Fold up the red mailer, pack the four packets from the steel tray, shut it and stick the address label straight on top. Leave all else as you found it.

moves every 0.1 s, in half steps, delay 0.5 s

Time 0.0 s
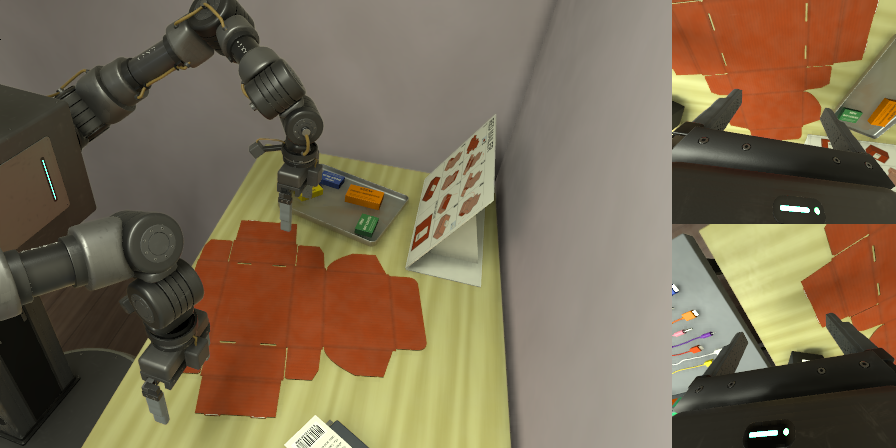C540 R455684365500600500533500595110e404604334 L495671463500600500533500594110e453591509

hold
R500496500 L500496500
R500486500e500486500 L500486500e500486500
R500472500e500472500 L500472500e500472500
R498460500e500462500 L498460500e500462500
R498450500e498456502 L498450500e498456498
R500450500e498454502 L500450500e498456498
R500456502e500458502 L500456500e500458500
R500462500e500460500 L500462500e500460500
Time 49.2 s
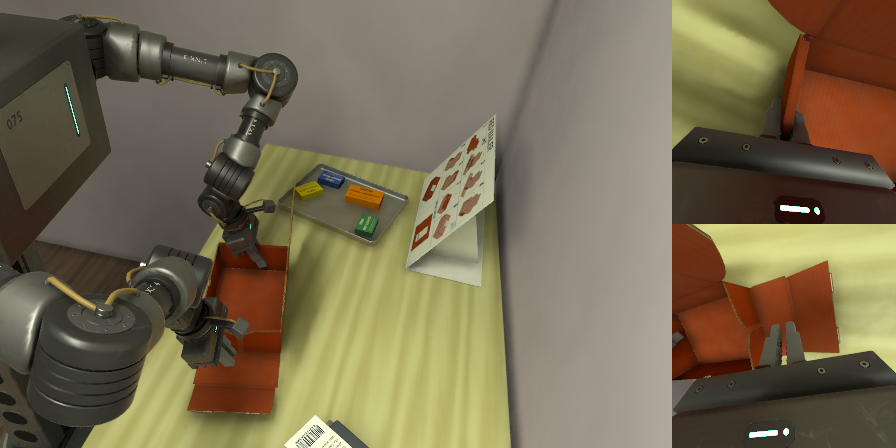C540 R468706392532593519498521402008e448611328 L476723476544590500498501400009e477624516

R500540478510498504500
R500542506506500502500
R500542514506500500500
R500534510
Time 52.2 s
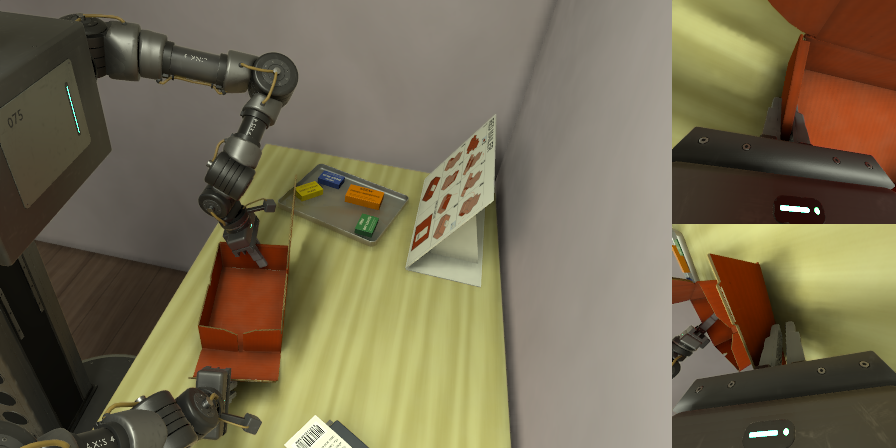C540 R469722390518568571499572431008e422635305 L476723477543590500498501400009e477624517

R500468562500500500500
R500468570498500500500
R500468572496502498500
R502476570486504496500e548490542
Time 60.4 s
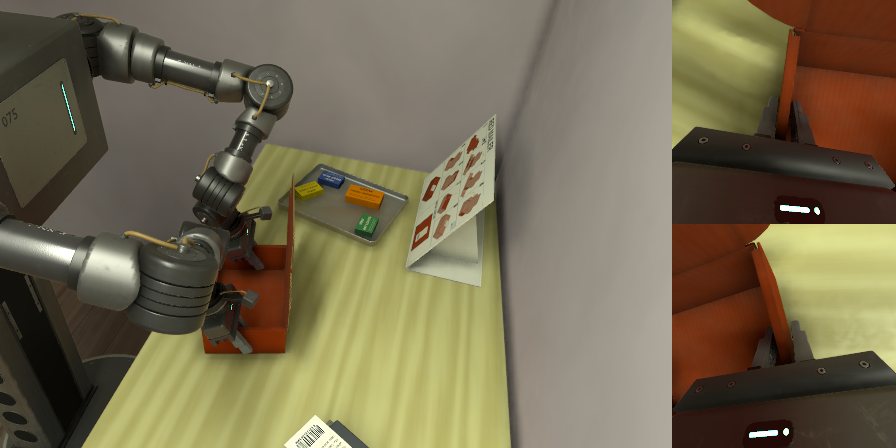C540 R474723415544590500499501400021e459626365 L474724477543589514498516401018e478625504

R516500500500490500500 L502500500502500498500
R512500498 L496478500498498500500e508462482
R502500498 L488450498494496502500e512434486
L480428496490494506500e508426506
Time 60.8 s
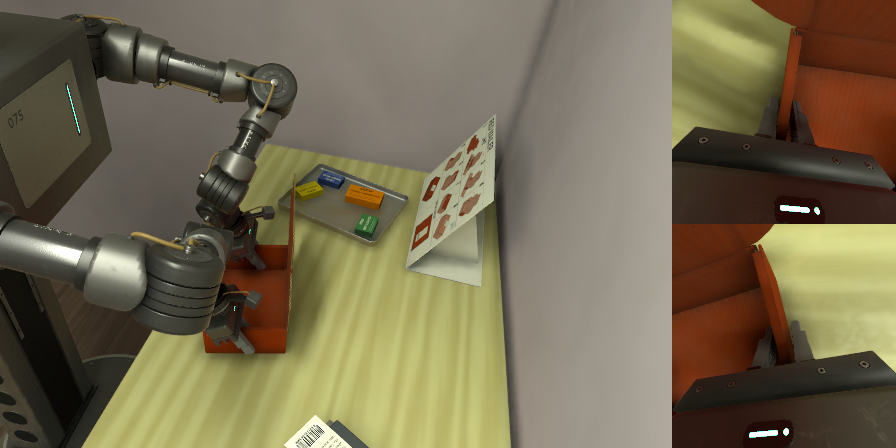C540 R475723415544590500499500400021e459626365 L475724477542590512498514401017e478625505

L476422496486494508500e502430528
R500500502 L480428498486494506500e502436530
R502500502498500500486 L484438498488494506500e496442528
L490462498
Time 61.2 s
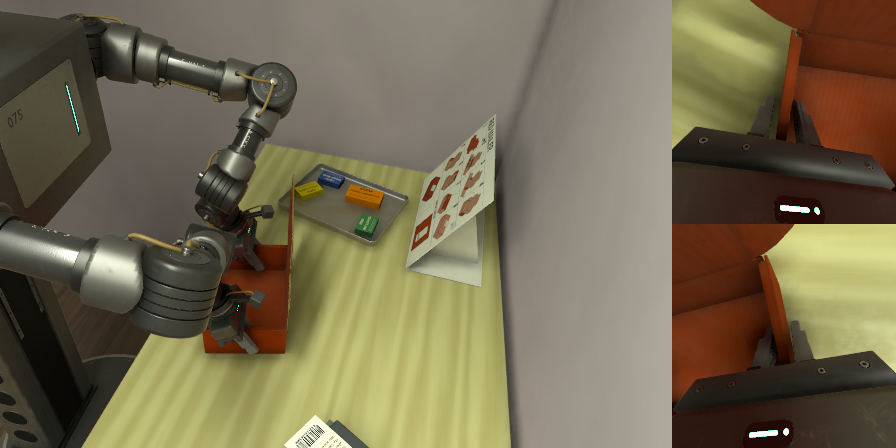C540 R477723415544590502504500400021e459625363 L475723477542590512499513401028e478622504

hold
hold
R502502502500502500500 L500500504
R516502516500518500500 L506490536500502502500
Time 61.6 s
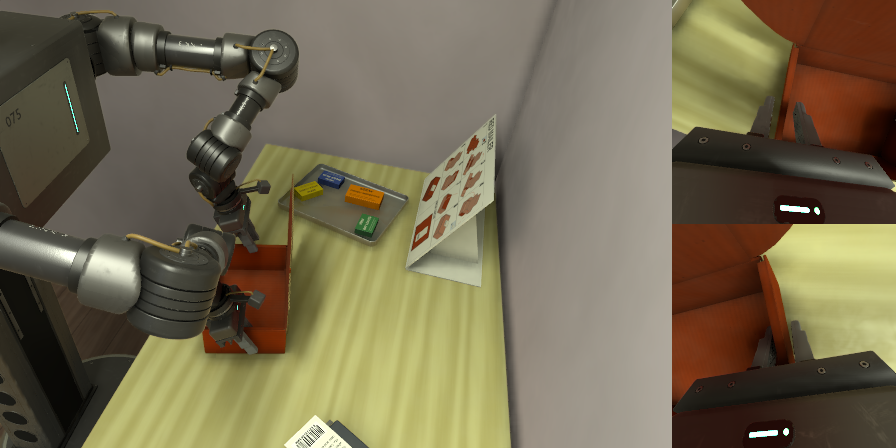C540 R477723415544590502504500400021e459625363 L470707477537593505502504400028e479607508

R532502534500534500500 L514478572502504502500
R540500550500544500500 L524472596502504504500
R542500558500548500500 L534470604502506504540
R542500556498544500500 L546472598502506504540e437476656
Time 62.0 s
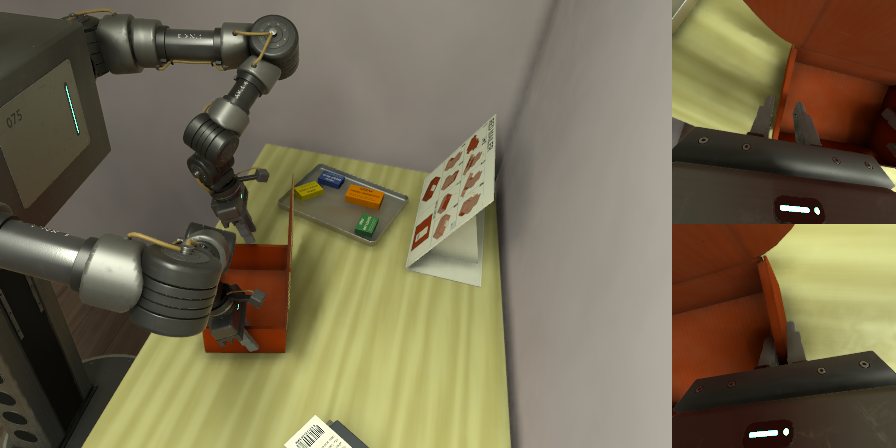C540 R477723415544590501504500400009e459625364 L469702476536593503504502400028e479602510

R536500548500538500519 L554472594502508502540e427478640
R520500528500524498500 L562476586502508502540
R506496510 L570480584502508504536
R496474504502500502500e506472502 L578486580502508504500
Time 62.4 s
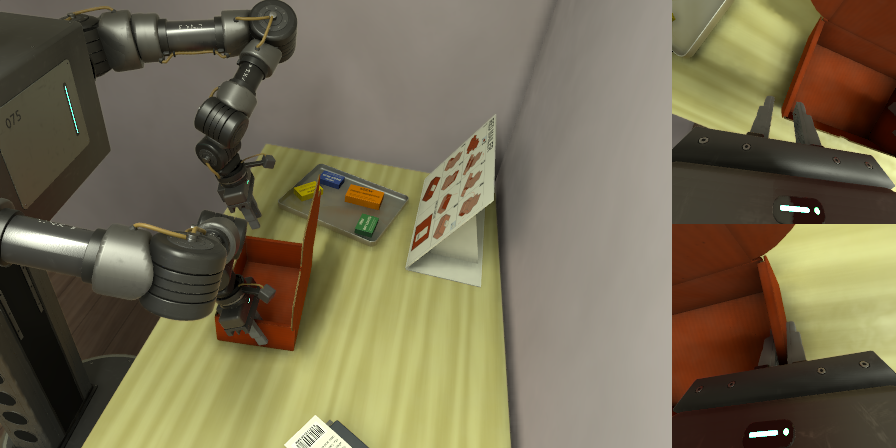C540 R483723421543590493483500402009e460627375 L472698489534594504502503400028e476599529

R490450504504498506500e512444498 L582492574502510502500
R484434506504500510500e514416500 L588498568502510502500
R482430506504500510500e510412506 L590504564502510502500
R482428506504500510500e506414504 L594510560500510502500e504526500
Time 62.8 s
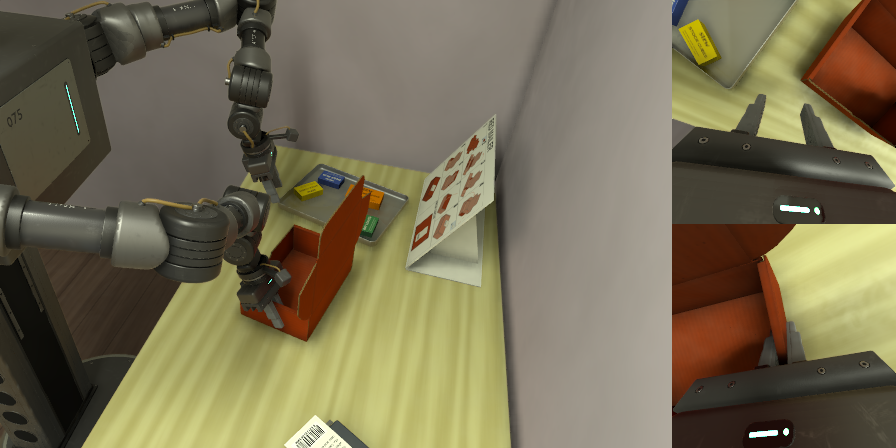C540 R490723431539590481457500410015e458630392 L484692509532595503496504400057e462595559

R482438500504500510500e504434488 L592518556500512502500
R476460472508500510500e506442460 L592528554500512502500
R468482442512500512500e508456422 L592536550500512500500
R462492420514498516500 L588544546500512500500
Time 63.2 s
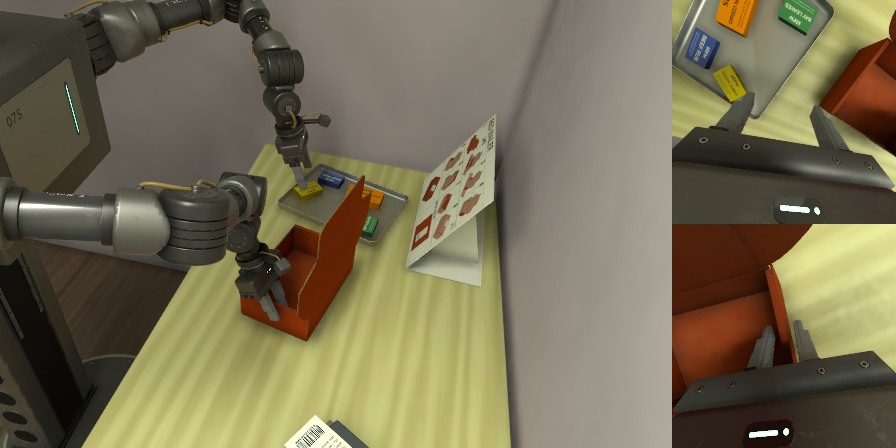C540 R488714432536592483457501410028e460620392 L501690525529596502490505401078e453595570

R458492412516498516500 L584552546498514500500
R458492416516500516500 L568560544498514500500
R462490428514500514500e485506380 L554560542498512500500
R476494458510500508500 L530540524498508500500
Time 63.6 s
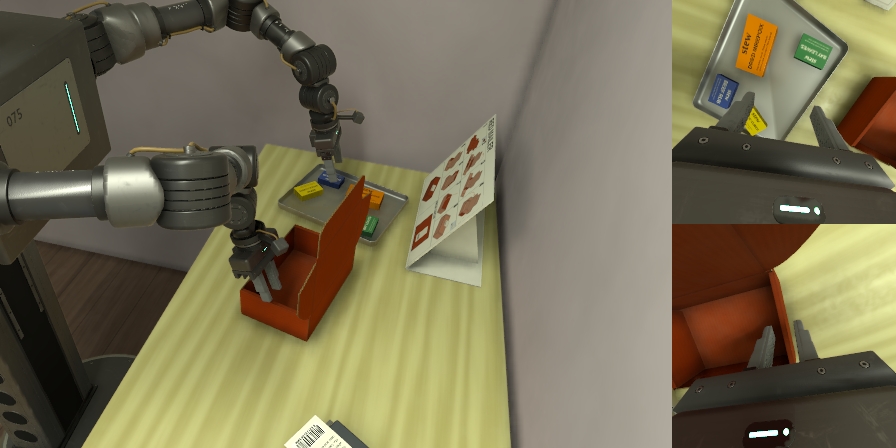C540 R484701431530594487457501410028e461604389 L521694538527596499482504402078e456600568

R490500484504500504500 L510518506
hold
hold
hold
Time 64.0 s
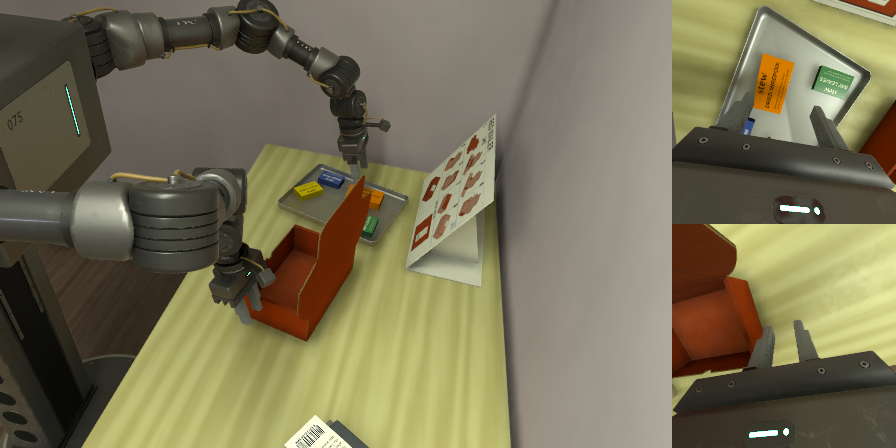C540 R475699414520598498457507410028e461600364 L539704548526596495473502404078e465610557

hold
hold
hold
R498498498
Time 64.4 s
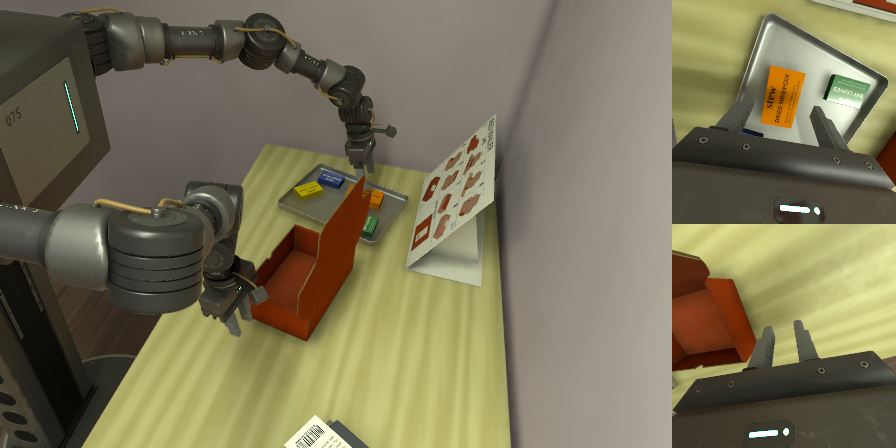C540 R472699408516599502457509410028e459601354 L543709551525596493469501405078e468615551

R496498498 L498500498
hold
R498500498 L500498498
hold
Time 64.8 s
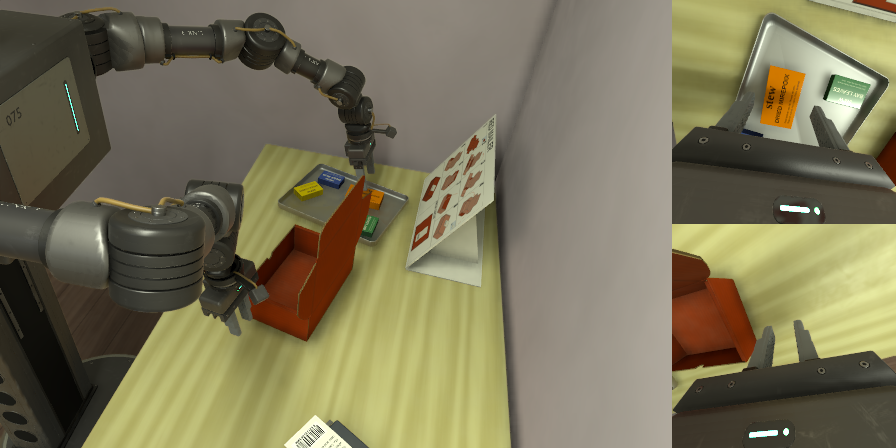C540 R472699409516599502457509410028e459601354 L543710551526596493469501405078e468615551

hold
L500530502500500500497
L500556506498500502496
L500560504
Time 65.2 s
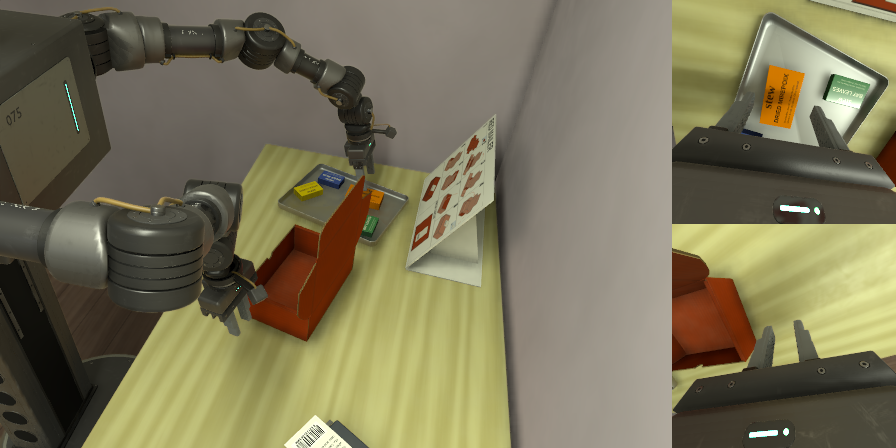C540 R472698408516599502457509410028e459601354 L543710551526596493469501405078e468615551

L502548502500500500497
L500542500
L498536500
L498524500
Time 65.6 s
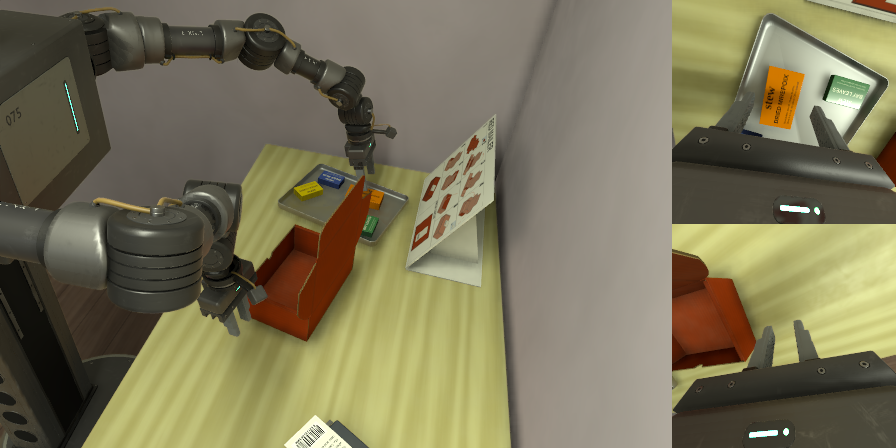C540 R471698408516599502457509410028e459601353 L543712551526596493469501405078e468617550

L500510500
hold
L500498500500500500497
L500498500500500500496
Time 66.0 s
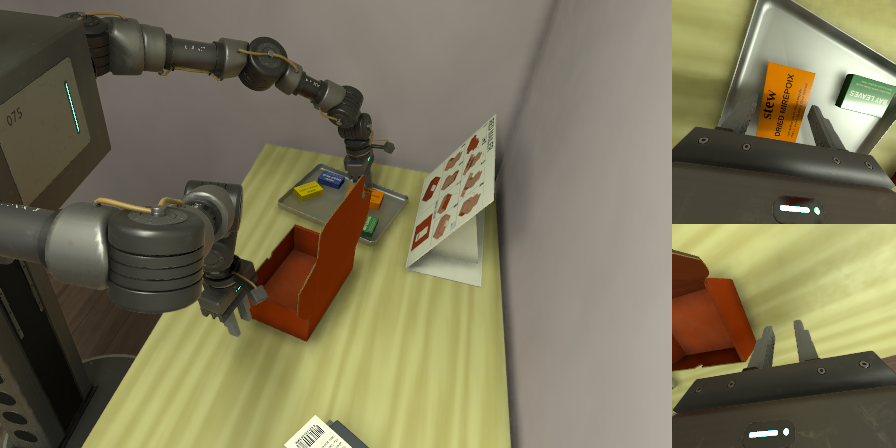C540 R472698408516599502457509410028e459601353 L543723551525597492469500405071e469627543

hold
L498500500500500500497
hold
L500500500500500500497
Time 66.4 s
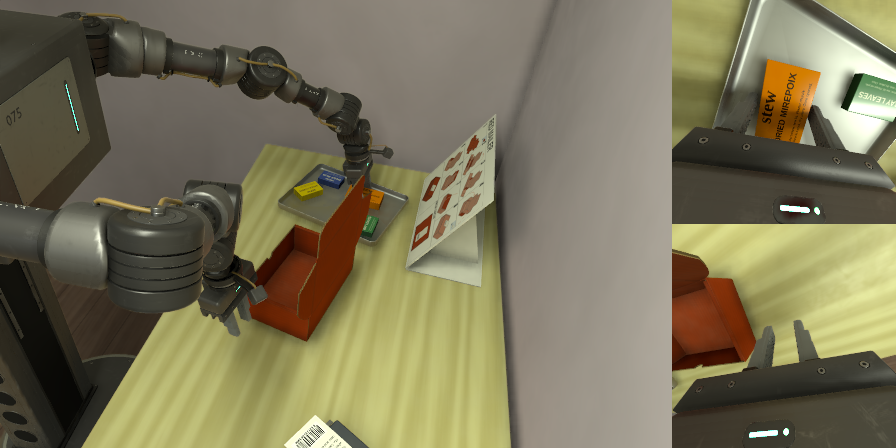C540 R472698408516599502457509410028e459601353 L543726551525597492469500405071e469630541

hold
L500500500500500500497
hold
hold
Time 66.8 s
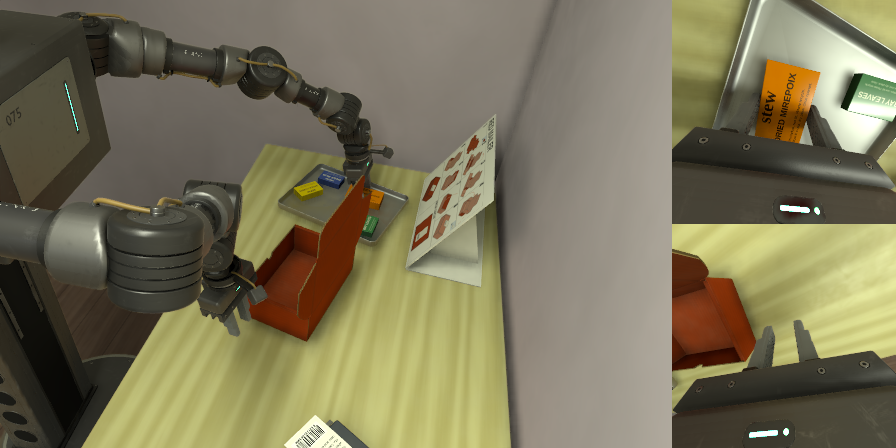C540 R471698408516599502457509410028e459601353 L543726551525597492469500405064e469630541

hold
hold
hold
hold
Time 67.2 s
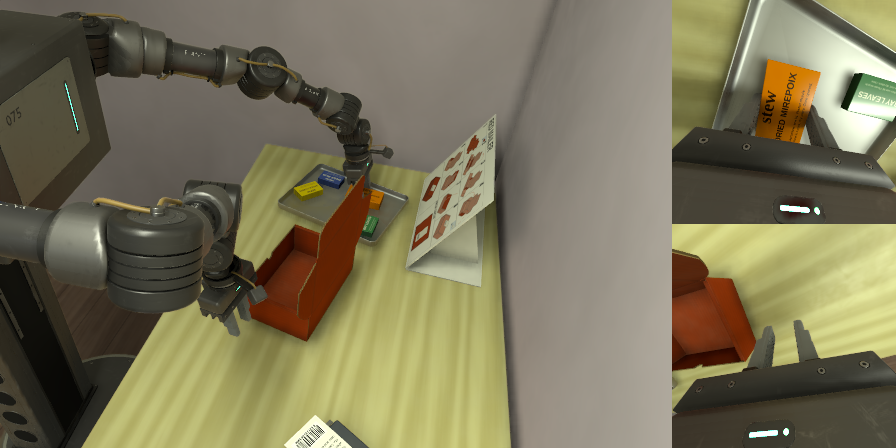C540 R471698408516599502457509410028e459601353 L543726551525597492469500405059e469630541

hold
L500498502
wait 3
L498464498500502500500
L494430492500506502500
L480418470498526504500
L462432444494548508500e490436540
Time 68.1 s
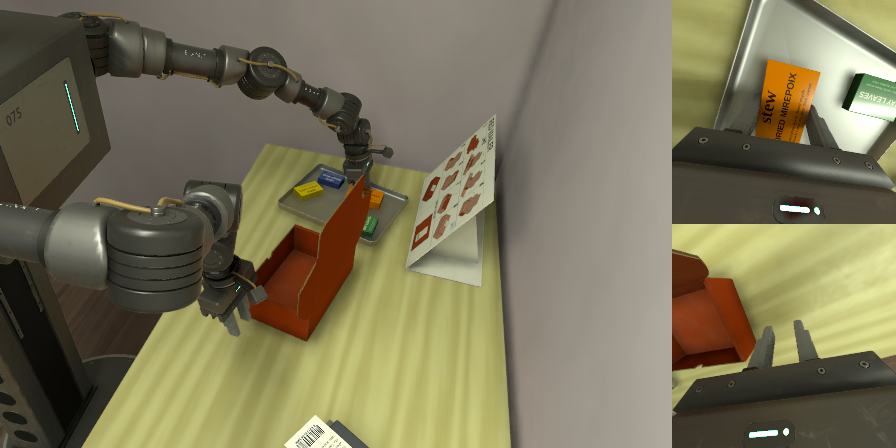C540 R472698408516599502457509410028e459601353 L543726552525597492469500405059e469631541

L452442426494554508500
L448450412494554506500
L446460408494548504500
L446468406496544504500
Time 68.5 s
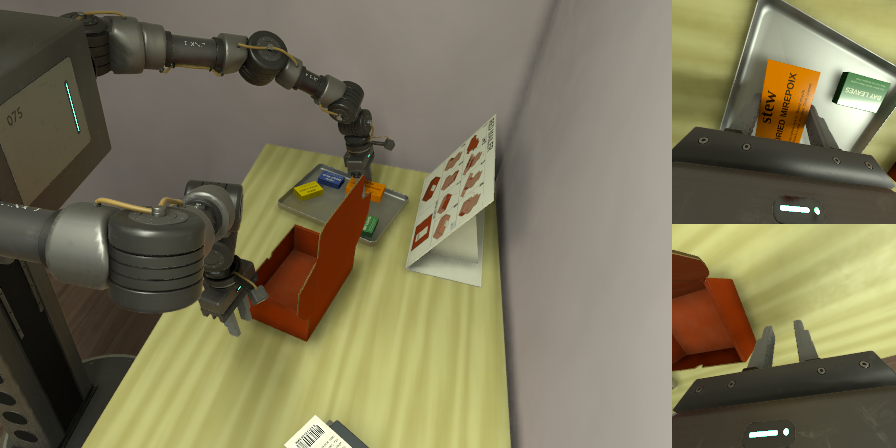C540 R472698408516599502457509410028e459601353 L542717550524597491465500406059e469623546

L446472404496542504500
L446476404496540502500
L448482402496538500500
L448486400496538500500
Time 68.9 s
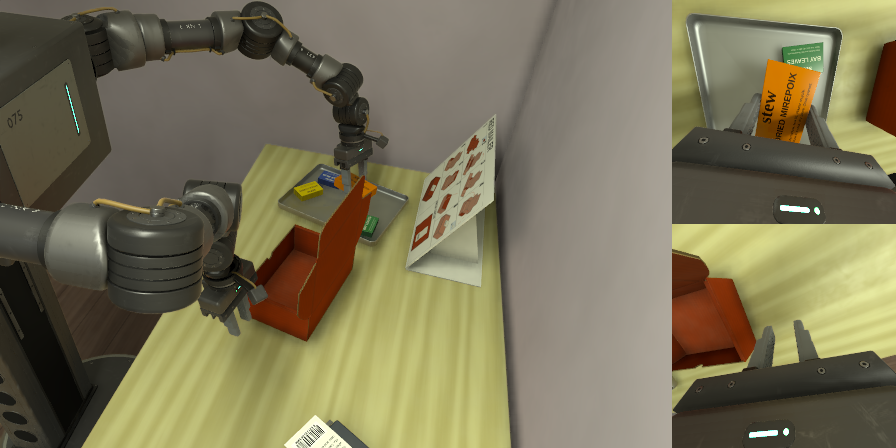C540 R472698408516599502457509410028e459601353 L532706534514597481433495426059e466610554

L448488402496536500500
L450490402496536498500e516488470
L450494402496534498500e520490460
L452496402498536498500
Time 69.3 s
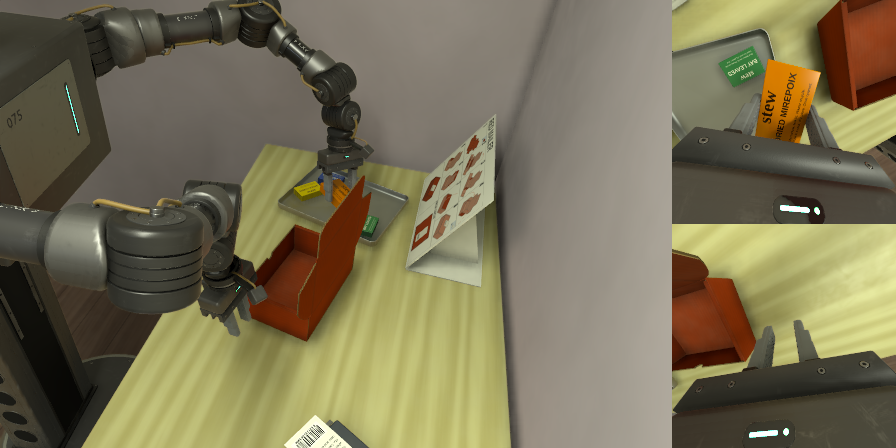C540 R472698408516599502457509410028e459601353 L520700515506597475414492449059e465603555

L452500402498536498500
L454504400498538496500
L456510402498540496500
L460516404500542496500
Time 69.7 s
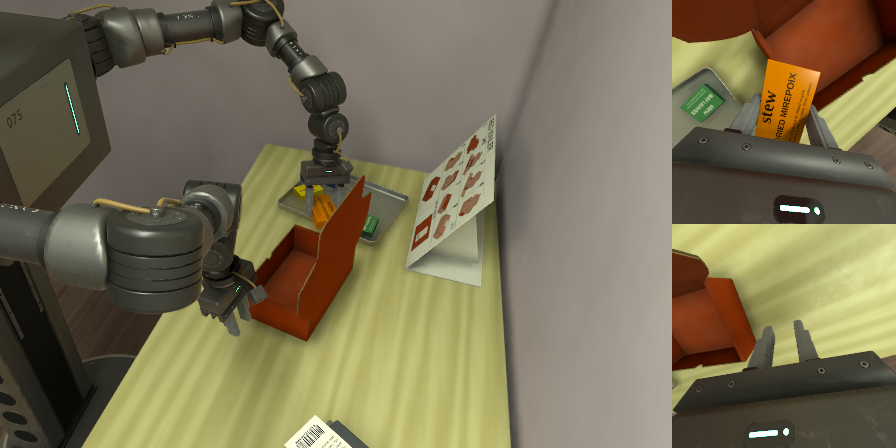C540 R471698408516599502457509410028e459601353 L509698494500596473404493474059e468601551

L464528404500546494500
L472540410500548492500
L482562436502540494500e518532416
L494578464502528496500
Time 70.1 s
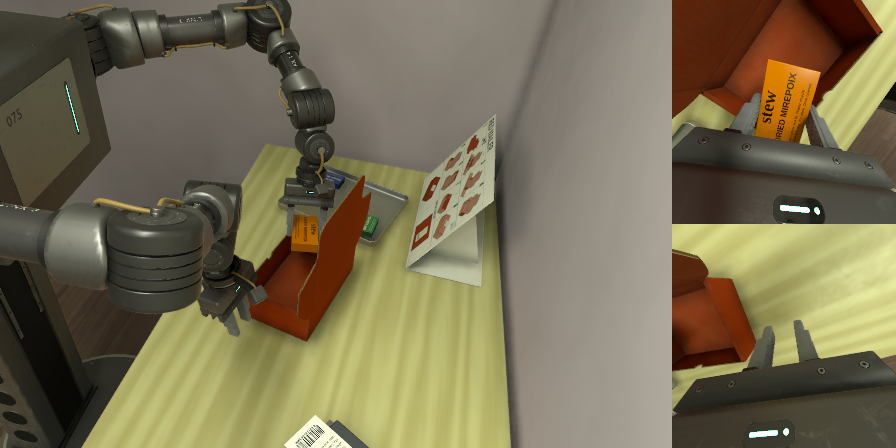C540 R471698408516599502457509410028e459601353 L499699473495596472400495501059e473600540

L498584486
L500576498
L500560504500500500500
L500540502
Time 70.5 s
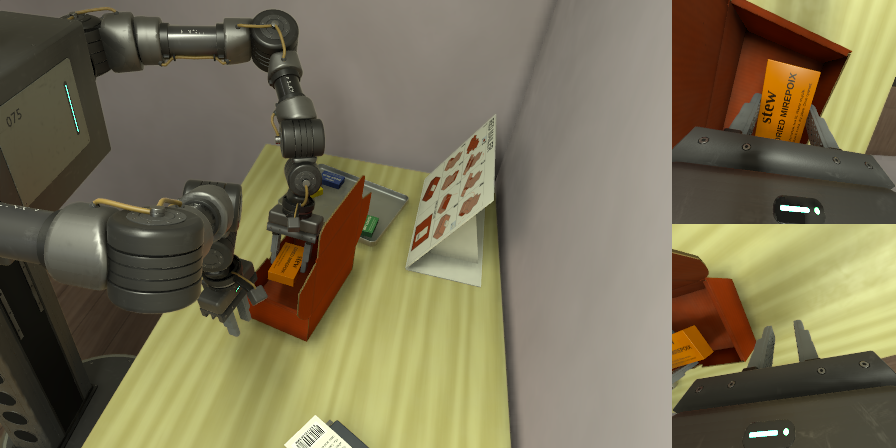C540 R471698408516599502457509410028e459601353 L492706454490596475406499534059e478604522

L500518500
hold
hold
hold
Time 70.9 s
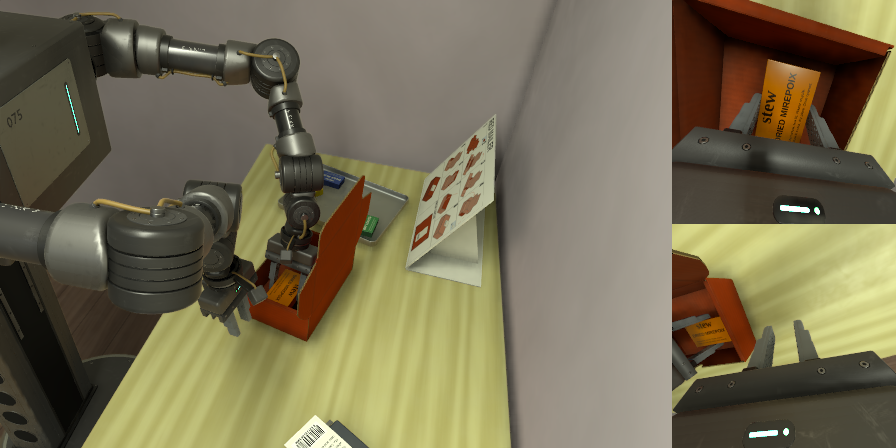C540 R472698408516599502457509410028e459601353 L491723451489597477409500542059e479615512

L500502500500500500512
hold
hold
hold
L500480500
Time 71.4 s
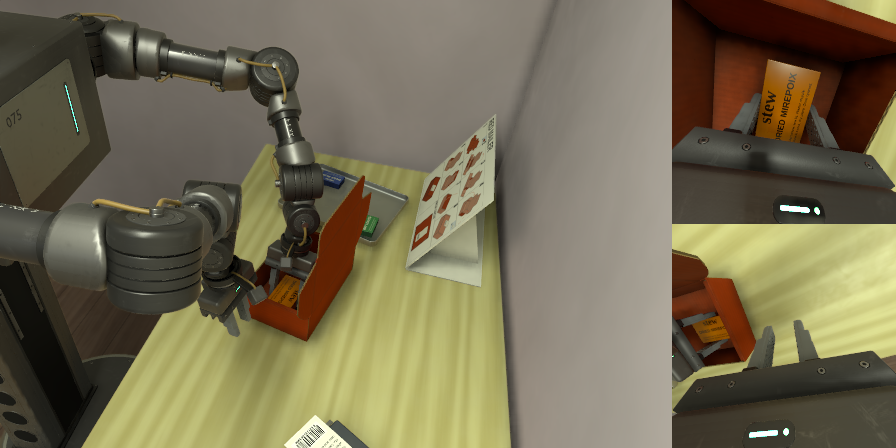C540 R471698408516599502457509410028e459601353 L491726451489597477409500542059e479619510

L500444500
L500412504502496500500
L498398512504490502500
L500410538510482502500
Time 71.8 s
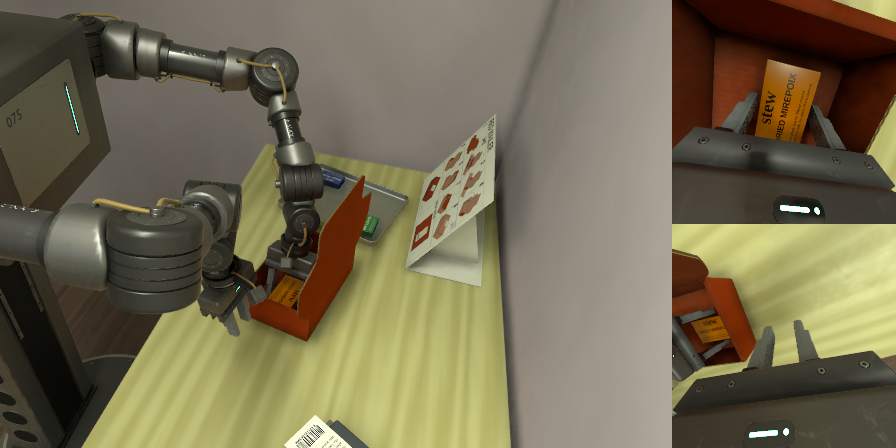C540 R471698408516599502457509410028e459601353 L491727451489597477409499542071e479619510

L504434574514470504500
L506456598516466506522
L508472612514468504500e482466568
L508484614512472502500e478474572
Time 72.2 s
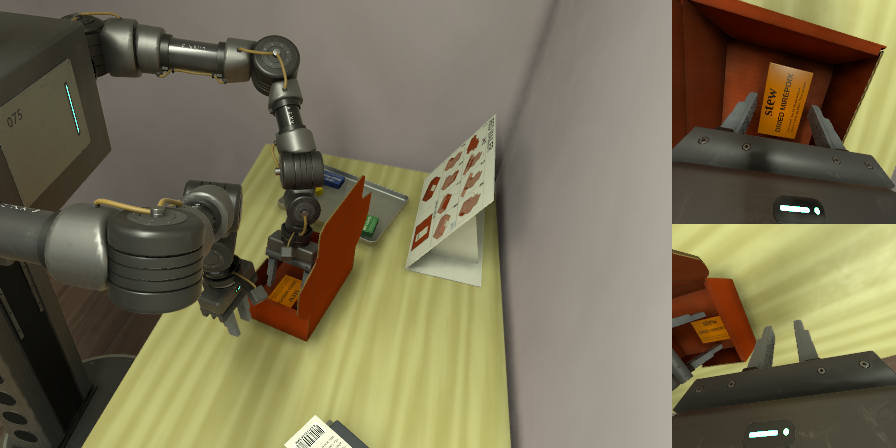C540 R472698408516599502457509410028e459601353 L491717451489597477409500541071e479611513

L510490612510474502500e476484570
L510494612508476502500e472500576
L510496612508476500500e468510578
L508502614508476500500
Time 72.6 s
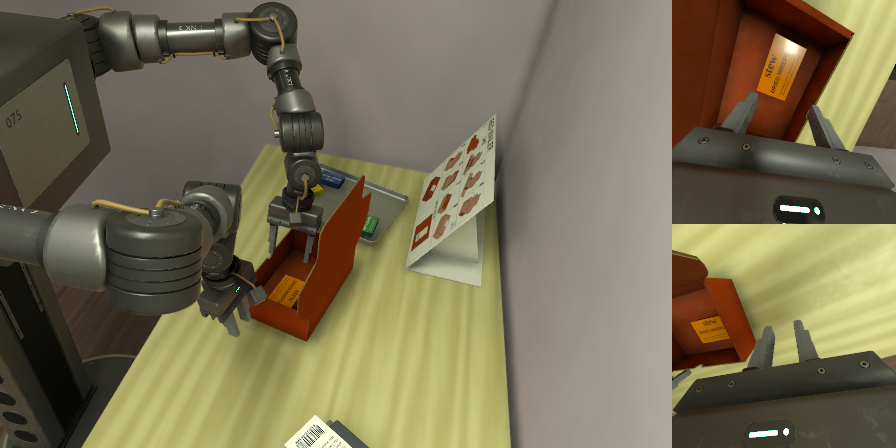C540 R471698408516599502457509410028e459601353 L492701465491598484403495523074e477599524

L510504614508478500500
L512506610508478500500e464516564
L510510610508478498500
L510512612506478498500
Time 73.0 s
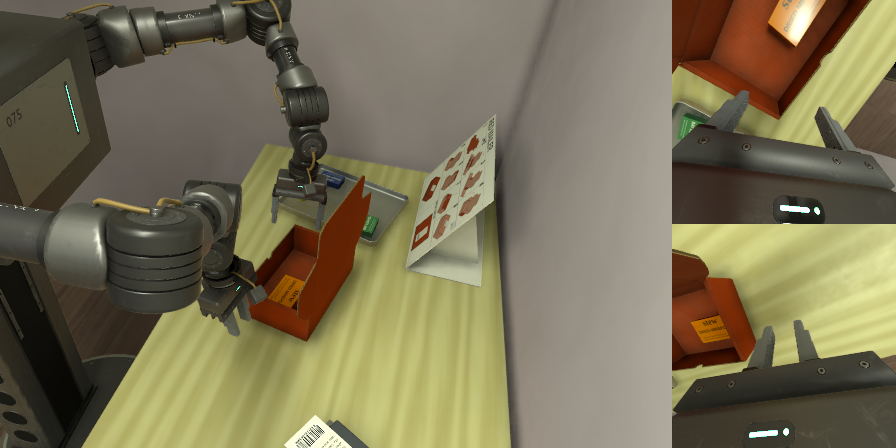C540 R471698408516599502457509410028e459601353 L495698489492599489400493503093e472595540

L510514610506476498500
L508520612506474498500
L508526608506472498500e466534544
L506536600506466496500e470536536
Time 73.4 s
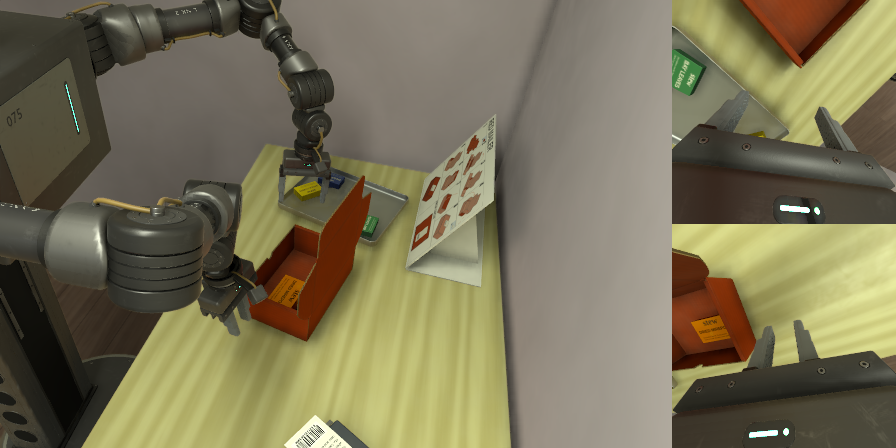C540 R471698408516599502457509410028e459601353 L497699513494600494401493486093e465598555

L504548590506462494500
L504540562506468494500
L502520528
hold
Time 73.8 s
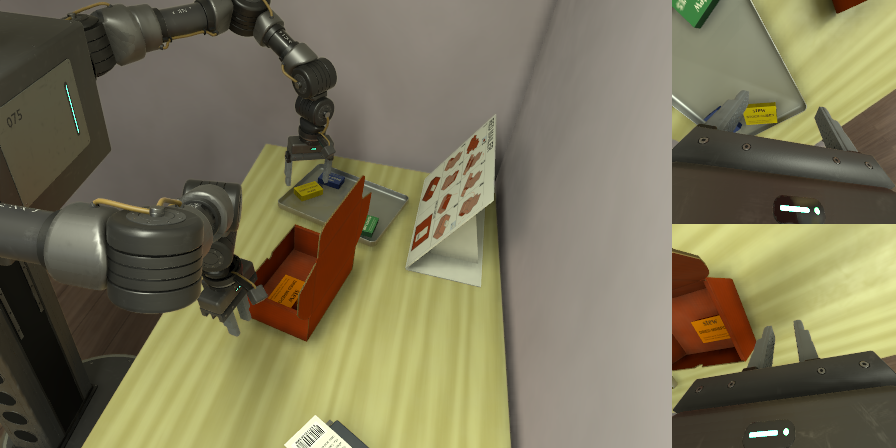C540 R471698408516599502457509410028e459601353 L500703537496600497405495468093e457601566

hold
hold
hold
hold
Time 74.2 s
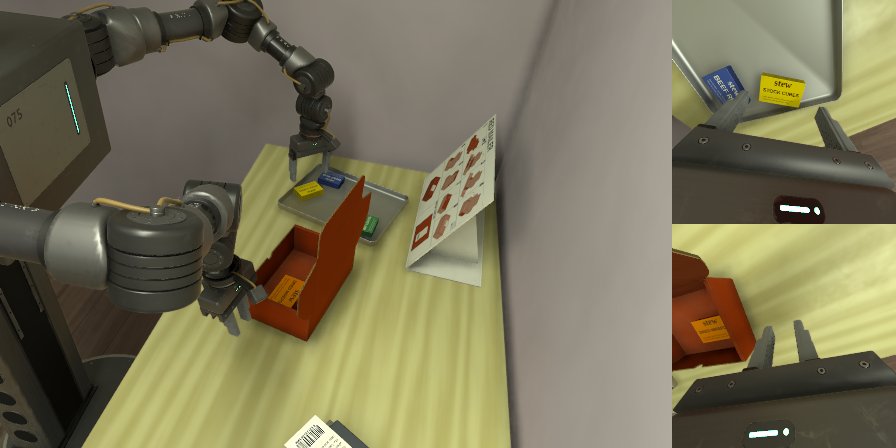C540 R471698408516599502457509410028e459601353 L501711555499600500416499446093e452608572

L498524498500500500497
L498546496500502500496
L498550496
L502544498498502500497
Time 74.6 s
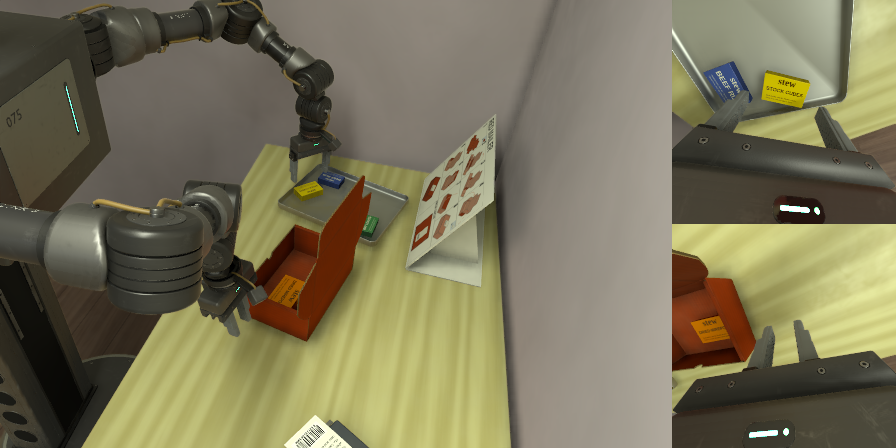C540 R471698408516599502457509410028e459601353 L501712556500600501417500444093e452609572

L500542500
L500538500500500498500
L500522500
L498508500
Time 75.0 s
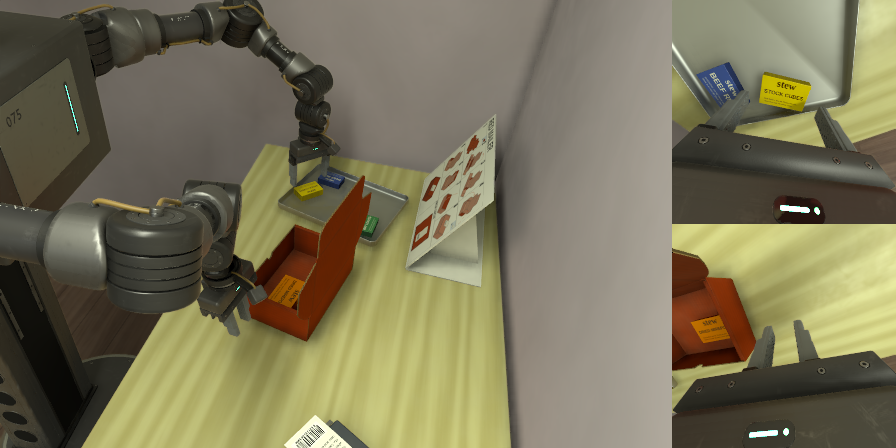C540 R471698408516599502457509410028e459601353 L501716556500600501417500445089e453612571

hold
L500500500500500500497
L500498500500500500496
hold
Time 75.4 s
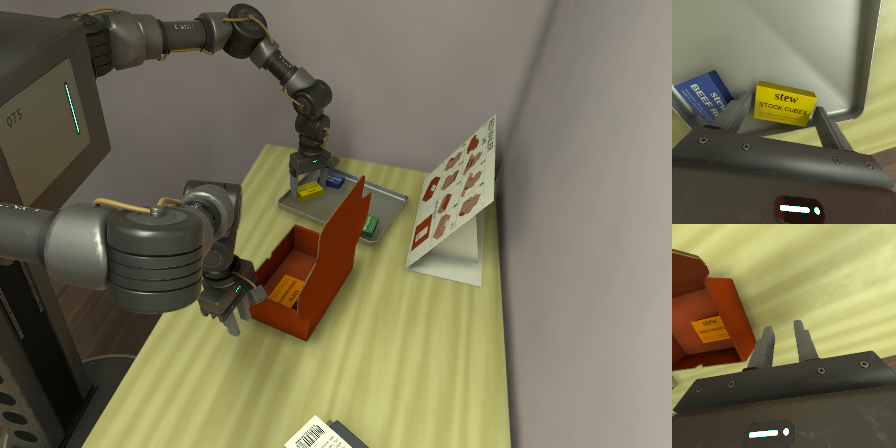C540 R471698408516599502457509410028e459601353 L501726555500600500416500445086e455617569

L500500500500500500497
L500500500
L500500500500500500497
hold
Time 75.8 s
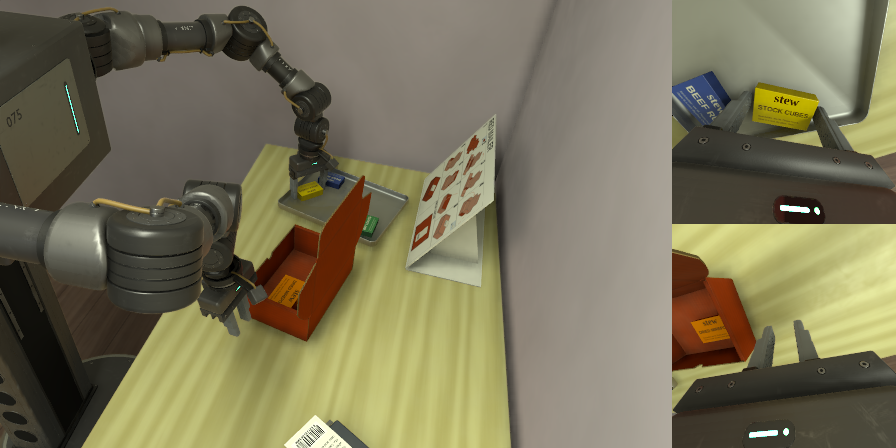C540 R471698408516599502457509410028e459601353 L501727555500600500416500445082e455618568

L500500500500500500497
hold
hold
hold
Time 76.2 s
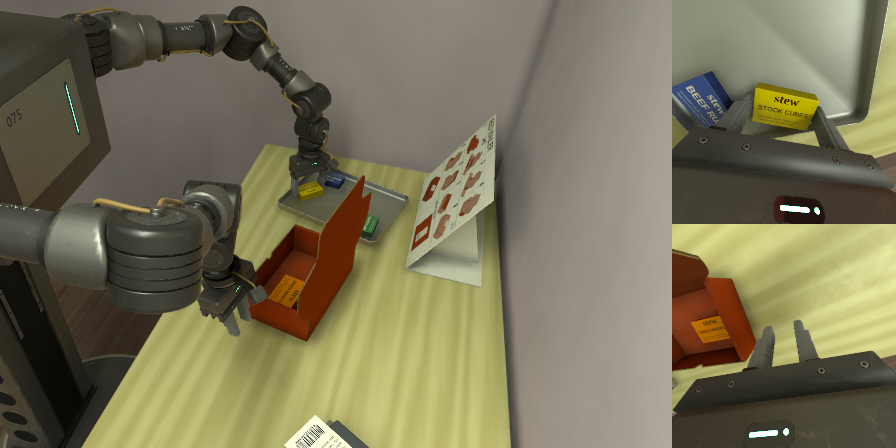C540 R471698408516599502457509410028e459601353 L501727555500600500416500445076e455618568

hold
L500462496500502500500
L500426488502508500500
L504414460504522500500
L504422428504536502500
L506434408504538502500
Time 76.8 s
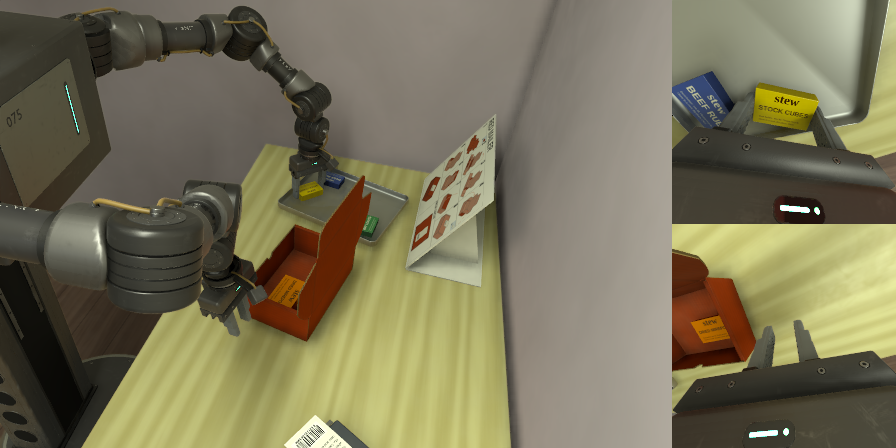C540 R471698408516599502457509410028e459601353 L501727555500600500416500445073e455618568

L504446398504536502500e536462458
L502456394502534502500e540468448
L500462394502532502500e540472446
L498468394500530502500e540478440
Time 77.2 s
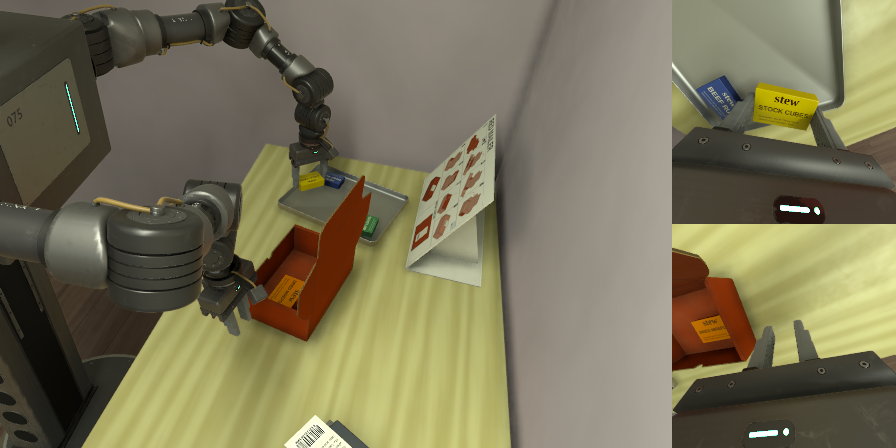C540 R471698408516599502457509410028e459601353 L501713550501600502411501455073e454611570

L500474388500530502500
L498482388500530502500
L500486386498530502500
L500496388498532502500
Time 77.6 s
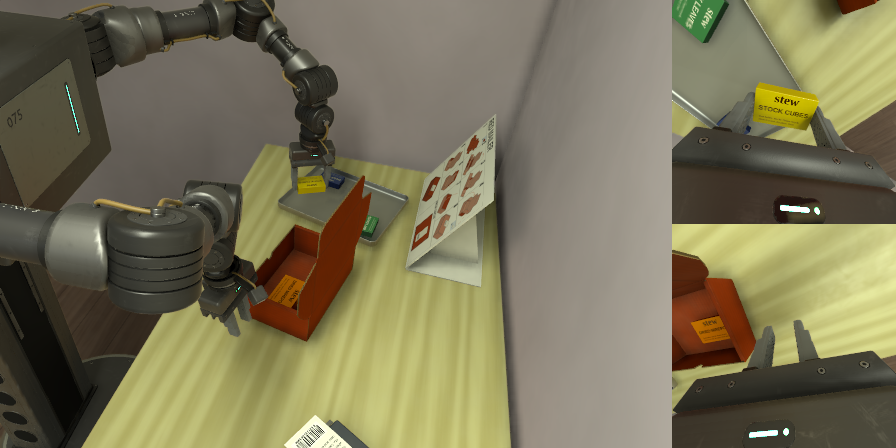C540 R472699408516599502457509410028e459601353 L502702529500600504402501480073e461603562

L500508390498534502500
L502524392496538500500
L504542400494538500500
L504568428494534500500
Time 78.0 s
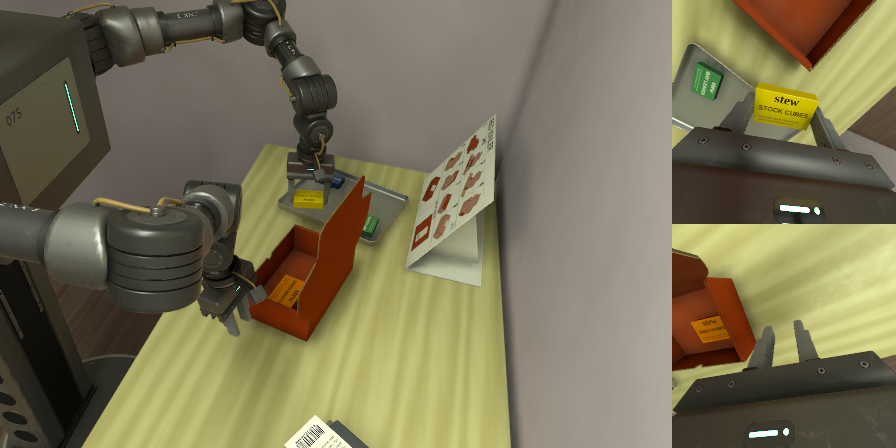C540 R471699408516599502457509410028e459601353 L501697505500600504400500502073e469599548

L504590458496524500500
L502596484498514500500
L502584498
L500562502
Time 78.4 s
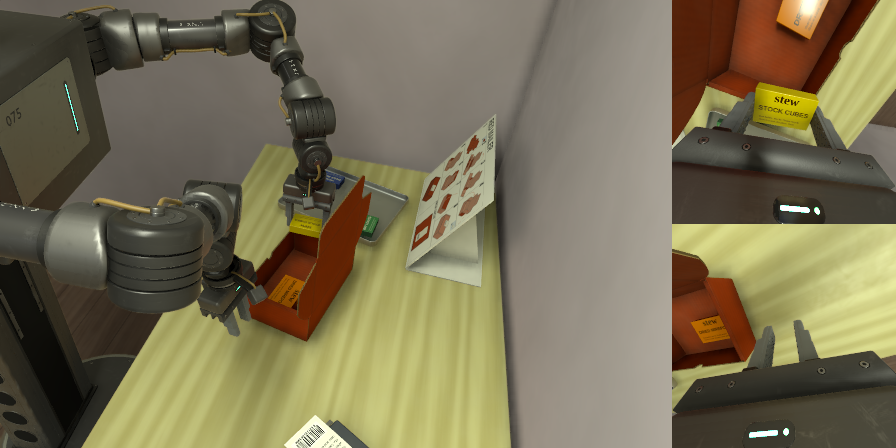C540 R471698408516599502457509410028e459601353 L501701482500600502404499528073e476601530

L498542502
L500520500
L500506502
hold
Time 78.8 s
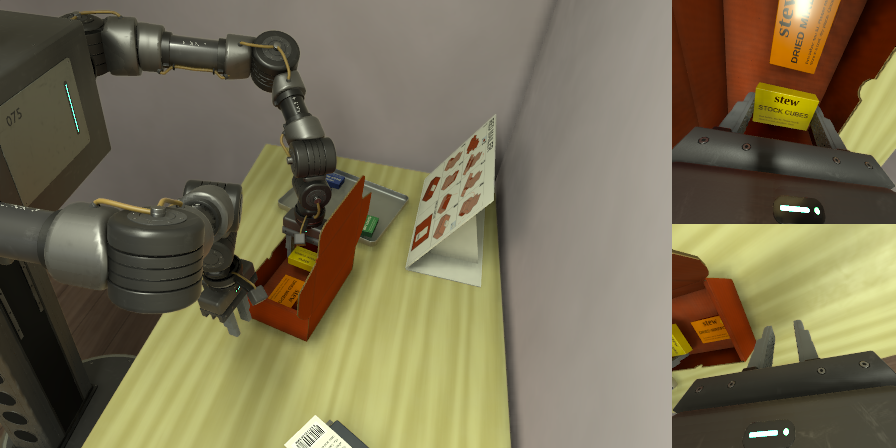C540 R472698408516599502457509410028e459601353 L502719473499600500410499543073e478613518

hold
L500500500500500498513
hold
hold
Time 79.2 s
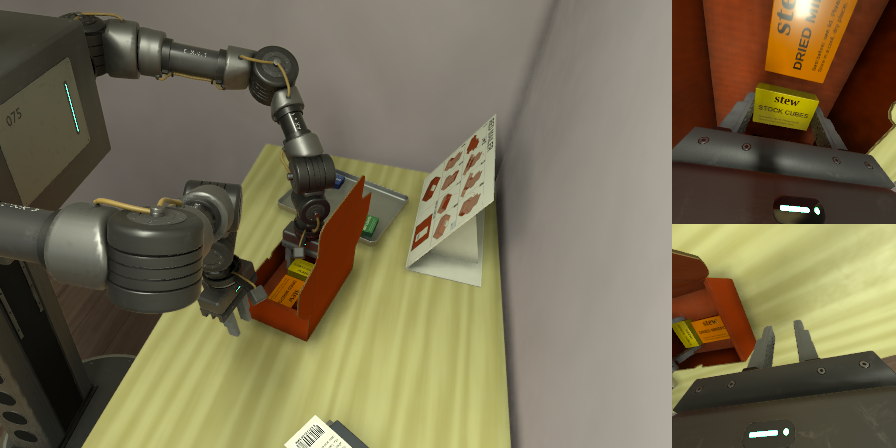C540 R471698408516599502457509410028e459601353 L502727473500600500410500543074e478620516

hold
L500494500
L500464500e504468504
L500432500500498500500
